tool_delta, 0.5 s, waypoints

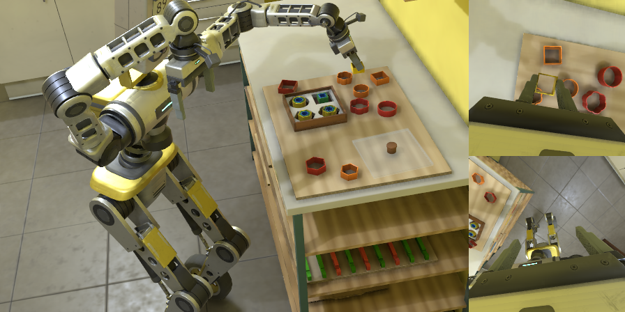R -182 831 1257, 0 100 0, -53 0 -85, 110. L 279 1157 1881, 45 89 3, 7 0 -100, 37. Base. Camera 1247, -7 62 78, 99 11 0

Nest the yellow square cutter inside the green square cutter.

R500500500 L403576453504499493497
